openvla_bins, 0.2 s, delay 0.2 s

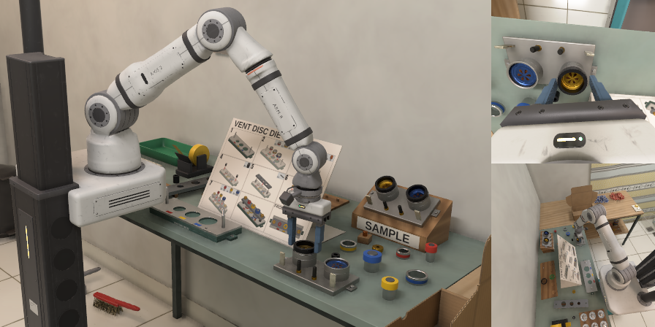R 147 199 1601, -2 95 31, -82 -19 54, 64. Base. Camera 740, 2 -95 -30

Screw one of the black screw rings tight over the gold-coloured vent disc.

128 128 128 129 48 103 147 128 128 128
